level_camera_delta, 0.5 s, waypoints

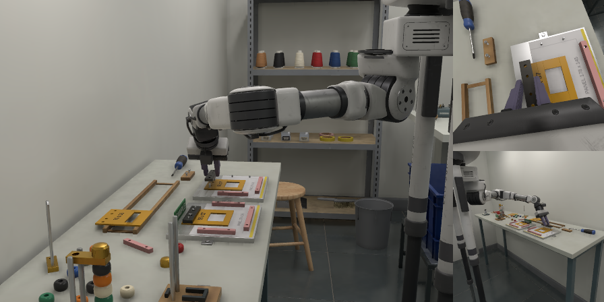R -47 371 1438, 8 83 55, 99 0 -14, 23. Base. Camera 425, 0 21 98, 100 1 0

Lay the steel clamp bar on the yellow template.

R501515501500500500477
